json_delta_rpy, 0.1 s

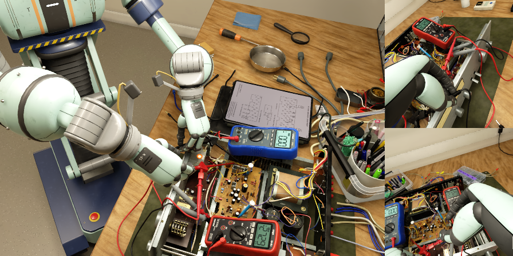R 714 93 313, -32 59 -74, 94 28 -19, 12, tips 15 28 124, 15 65 125, 6 43 74, -10 40 66. L 574 175 157, -11 -24 -96, -99 -9 14, 4, tips 16 -38 125, 23 -56 125, 6 -57 126, -10 -43 56. Camera 1066 -112 879, -55 35 -75, 49 87 5

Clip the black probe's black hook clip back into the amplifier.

{"right": {"grip": 0.11}, "left": {"grip": 0.00}}
